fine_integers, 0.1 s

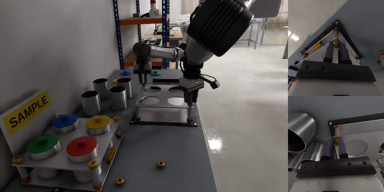R 447 -64 111, 0 0 -100, -100 10 0, 16. L 244 204 116, 0 0 -100, 84 55 0, 17. Base. Camera 421 908 471, 3 -91 -42, -100 0 -5
44731,-6418,11062,-21103,23230,30,1593,24442,20432,11557,14943,27571,-29,1699,0,0,0

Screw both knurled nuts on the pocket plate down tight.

44265,-6444,9662,-21033,23305,8,1595,24136,20533,11533,14938,27605,-31,1699,1,3,0
